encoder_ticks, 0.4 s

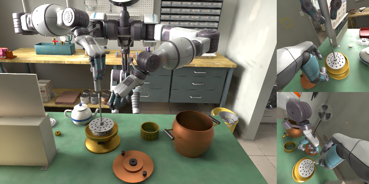R joints 123 46 -89 104 84 -62 24, 746 -85 1190, 0 0 -100, 79 61 0, 15, tips 22 38 153, 30 74 154, 6 75 154. L joints 113 40 -96 98 89 -45 22, 755 11 1034, -15 -17 -97, -76 65 0, 21, tips 24 -30 134, 25 -87 135, 9 -55 93. Torso joints 485. Base. Camera 1518 78 1482, -90 2 -43, 1 100 2
3446,2570,1034,3235,3009,1342,2326,15,22,38,153,30,74,154,6,75,154,3333,2501,951,3158,3061,1533,2298,21,24,-30,134,25,-87,135,9,-55,93,485,0,0,2048

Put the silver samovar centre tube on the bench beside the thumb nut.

3414,2646,1023,3265,3001,1373,2283,0,23,49,150,30,68,153,6,71,153,3284,2427,941,3127,3014,1601,2437,21,25,-29,133,25,-87,135,9,-55,93,486,0,0,2048
